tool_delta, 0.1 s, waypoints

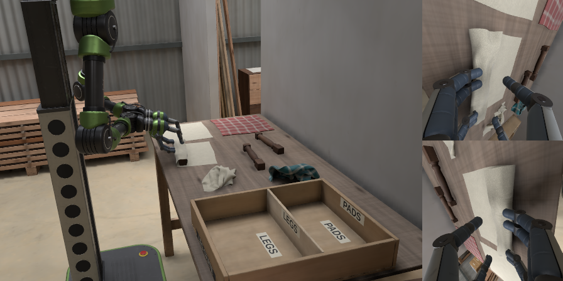R -179 615 1607, 62 76 17, -77 64 -6, 35, tips 0 -27 145, 12 25 146, -12 26 146. L -195 616 1722, 65 76 3, 75 -64 18, 35, tips 0 26 145, 12 -26 147, -12 -25 146. Base. Camera 685, -2 35 94, 100 4 0

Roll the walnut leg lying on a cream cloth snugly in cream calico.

R504482502496500500501t500500500i500500500m500500500 L501519502503500500501t500500501i500500500m500500500 B500500500
